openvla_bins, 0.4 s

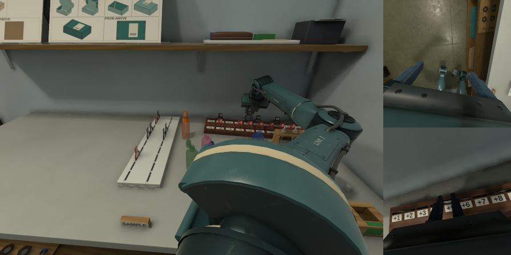R 287 -81 808, 9 38 92, 99 9 -13, 19. L -518 165 31, 0 87 49, 39 -45 80, 110. Base. Head -67 29. Camera 406, 0 -87 -49

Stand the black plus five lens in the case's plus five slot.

127 130 130 128 128 128 37 128 128 128 128 128 128 255 128 128 128 128 128
